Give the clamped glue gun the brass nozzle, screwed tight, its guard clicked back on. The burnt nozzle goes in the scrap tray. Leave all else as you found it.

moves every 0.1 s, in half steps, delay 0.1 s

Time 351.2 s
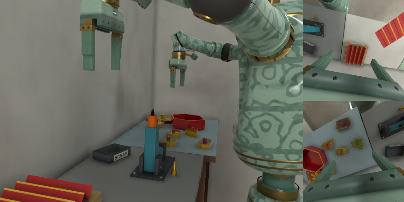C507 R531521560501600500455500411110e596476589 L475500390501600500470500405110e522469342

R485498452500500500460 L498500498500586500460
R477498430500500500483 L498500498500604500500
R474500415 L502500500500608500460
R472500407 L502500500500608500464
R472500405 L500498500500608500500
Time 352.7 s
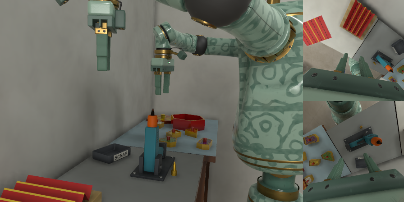C507 R509523491501600501455501411060e552471552 L474500390501600500505500600034e521470342

R474530415 L502500500500608500500
R476532421 L500500500500608500500
R479526440 L500500500500608500500
R487520458 L502498500500600500500
R494510480 L502498500500564500500
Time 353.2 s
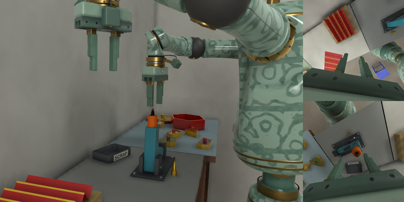C507 R503531471501600501455501411060e544476531 L474500390500600500587500549034e521471342

R498502496
hold
hold
hold
R498520502 L502498500500522500500
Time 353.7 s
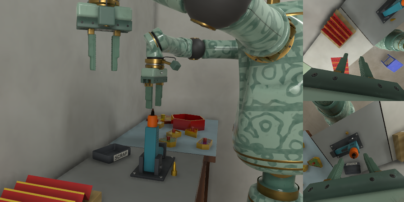C507 R502532469501600500455501411060e544477528 L474500390500600500595500532034e521471342

R496542502500500500491 L502498500500544500500
R498554502 L500500502500550500500
R498554502 L500500502502546500500
R500544502 L502498500500528500500
R502532500 L502498498500510500500
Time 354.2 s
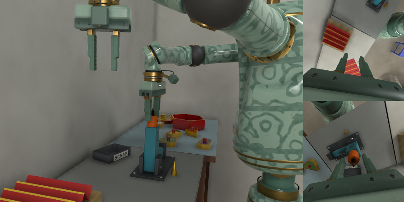C507 R501544470501600500455501411051e544484527 L474500390500600500600500495034e521471342

R502518500
hold
R500500500
R500500500500500500460
R500498500500500500460
R502498500500500500460
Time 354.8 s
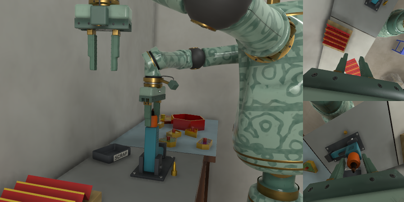C507 R501547469501600500455501411049e544487527 L474500390500600500600500493034e521471342

R502498502500500500490
R502498502500500500490
R502498502500500500490
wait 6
L502498502
hold
hold
hold
R502488502
R502480502 L504498504
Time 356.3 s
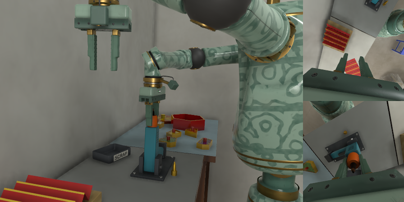C507 R501547469501600500455501411033e544487527 L474500390500600500600500493034e521471342

R502476500 L510506522500504500500
R502476500 L517516544500510500500
R500468500 L525526568500516500500
R500456500 L530532585500520500500
R502438502 L532536591500520500500
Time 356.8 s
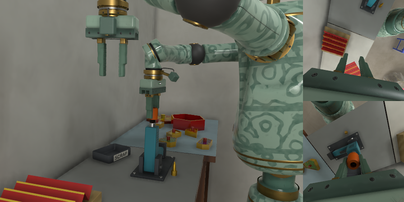C507 R501539470501600500455501411033e544483528 L479504401500600500599499484034e518470344

R506428508 L532536591500520500500e461486539
R521446538 L532536593502522500500e457486543
R537474571 L534534595502522500500e453488551
R544492589e532500597 L534534595502522500500e451492561
R548500593e538506595 L532534595502522500500e451496567
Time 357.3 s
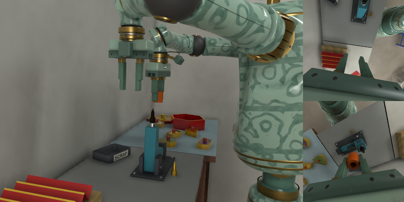C507 R506527480500600500455500411033e546473537 L487514426500600499594499465034e507467356

R550504593e544506591 L532536593502520500500e452500575
R550504593 L534536593502520500500
R550504593 L534536593502522500500
R550504593 L534536593502522502500
R548504589e567510573 L532534591500520502500
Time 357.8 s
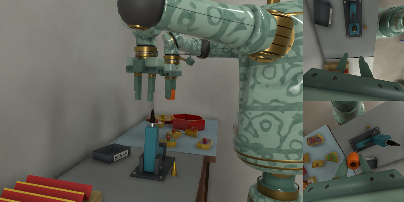C507 R520527505500600500455500411033e559474562 L496524451500600500585499447034e494467377

R544504583 L530532585500518500500
R535504567 L525526567502516500500
R525502547 L517516546502512500500
R514500522 L508508524
R506500506
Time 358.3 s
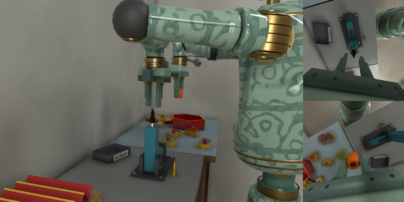C507 R529528522501600500455500411033e575476577 L502531468500600499576500436034e488471398

hold
hold
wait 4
L500500498
hold
hold
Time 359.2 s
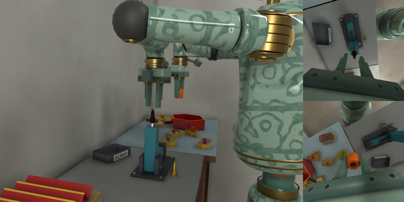C507 R529528523501600500455501411033e575476578 L502532469500600500576500435034e488472399

hold
L500514494500504500500
L500532490500508500500
L500542490500508500500e502562492
L500544492500508500500e504580492
L500540496500506500500e506568494
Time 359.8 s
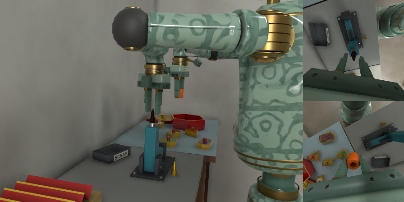C507 R529528523501600500455501411033e575476578 L502536468500600500574500433034e488479398

L500528498500504502500e508552498
L502514500e504524498
Le500504498
hold
hold
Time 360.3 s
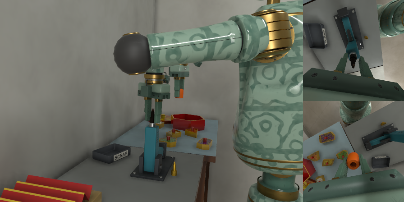C507 R529528523501600500455501411033e575476578 L502544467500600500571500430034e489490397

L500498498500500500466
hold
hold
hold
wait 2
L502498498500478500500
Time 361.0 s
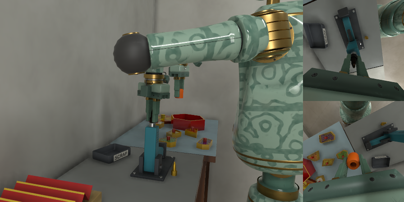C507 R529528523501600500455501411033e575476578 L502544467499600500571500430017e489490397

L504498498500452500500
L504498498500424500500
L504498498500404498500
L504498498500394500500
L504498500500392500500
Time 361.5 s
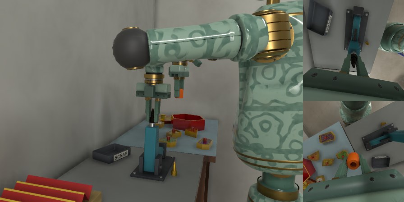C507 R529528523501600500455501411033e575476578 L502544467500600500597500474017e489486397

L504498500502394500500
L504498500502394500500
L504498500502394500500
L504498500502394500500
L504498502502394500500
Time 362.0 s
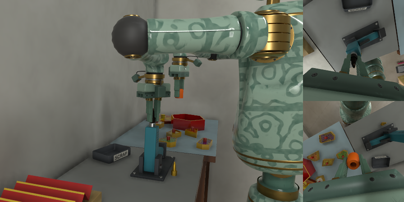C507 R529528523501600500455501411033e575476578 L502544467500600499573500568017e488480398

L504498502502394500500
L502498502502394502500
L502498502502394502500
L502498502502394502500
L502498502502394502500
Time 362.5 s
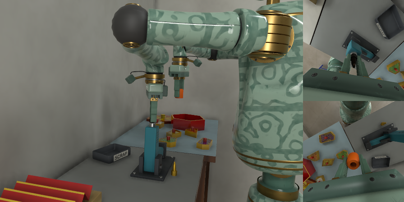C507 R529528523501600500455501411033e575476578 L503544468500600500481501598017e488474399

L500498502500394502500
L500498502500394502500
L500498502500394502500
L500498500500394502500
L500498500500394502500
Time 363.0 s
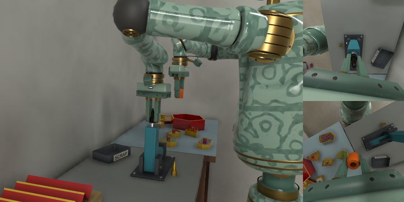C507 R529528523501600500455501411033e575476578 L502544468501600500407501536017e488467401

L500498500500394502500
L500498500500394502500
L500498500500394502500
L500498500500394502500
L500498500500394502500
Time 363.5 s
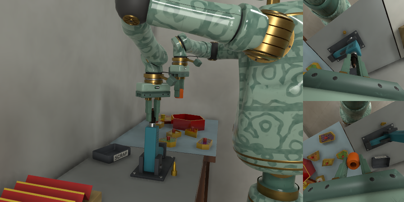C507 R529528523501600500455501411033e575476578 L502544468501600500414501449017e489460403

L500498498500394502500
L500498498500394502500
L500498498500394502500
L500498498500394502500
L500498498500394502500
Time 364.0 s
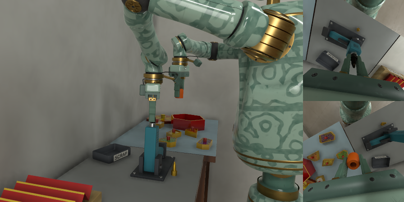C507 R529528523501600500455501411033e575476578 L502544468500600500497500400017e491453406

L500498500500400502513
L500498500500438502500
hold
L502498498500498500500
hold
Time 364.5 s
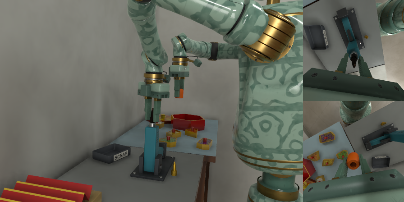C507 R529528523501600500455501411033e575476578 L502544468500600500568500427030e493447410

hold
hold
L500500500500544500500
L502500500500590500500
L502500500500606500500
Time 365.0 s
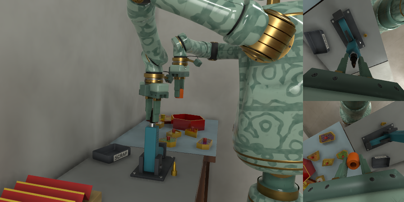C507 R529528523501600500455501411033e575476578 L502544467500600500550500413030e493448409

L502498500500606500500
L502498500498606500500
L500500500498606500500
L500500500500606500500
L500500498500606500500
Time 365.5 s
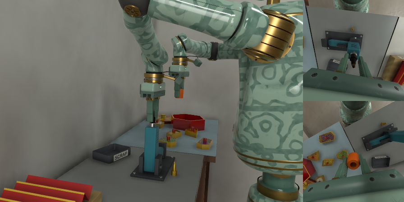C507 R529528523501600500455501411033e575476578 L502544468500600500453500412030e490456405

L502500498500606500500
L502500500500606500500
L502498500500606500500
L500498500500606502500
L500500500498606502500
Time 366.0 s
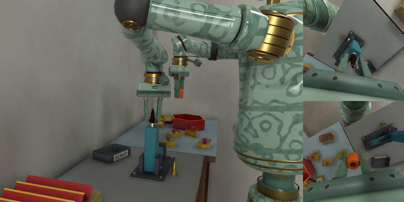C507 R529528523501600500455501411033e575476578 L502543468500600500400500493030e489464401

L500500500498606500500
L502500500500606500500
L502500498500606500500
L500500498500606500500
L500498500500606500500
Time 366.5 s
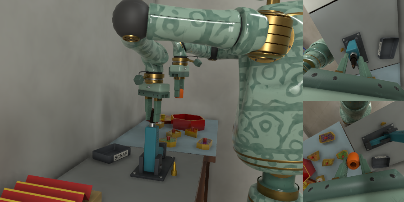C507 R529528523501600500455501411033e575476578 L502543467500600500441500581030e488471399

L500498500500608500500
L502500500500606500500
L502500500500606502500
L500500500500606502500
L500500500500606500500
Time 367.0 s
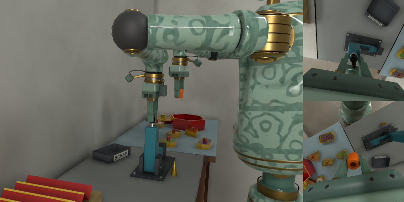C507 R529528523501600500455501411033e575476578 L502543468500600500537500593030e488478398

L502500500500606500500
L502500498500606500500
L500498498500606500500
L500498500500608500500
L500500500500606500500
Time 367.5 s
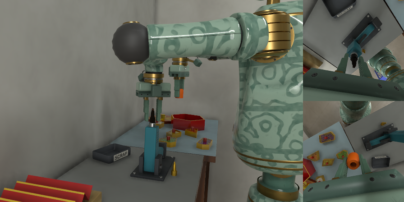C507 R529528523501600500455501411033e575476578 L502543467500600500598500518030e489484397

L500500500500606500500
L500500500500602502500
L502500500500582500500
L502500500500562500500e504524500
L504500500500552500500e520580506
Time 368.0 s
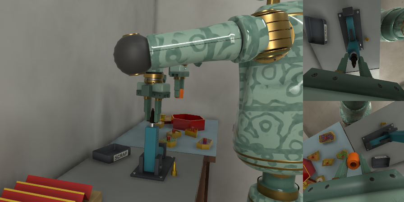C507 R529528523501600500455501411033e575476578 L501543468500600500576500435030e490490397

L504500498500548500500e538624515
L500502498500532500500e536596515
hold
L500500500500502500500
L500498500500500500470
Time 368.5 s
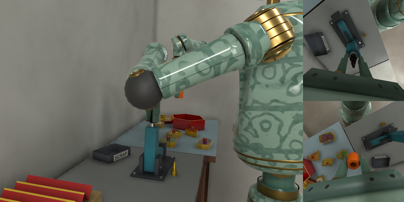C507 R529528523501600500455501411033e575476578 L502544468500600500554500416030e496510399

hold
hold
hold
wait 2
L502498498500456500500
L504498498500410500500
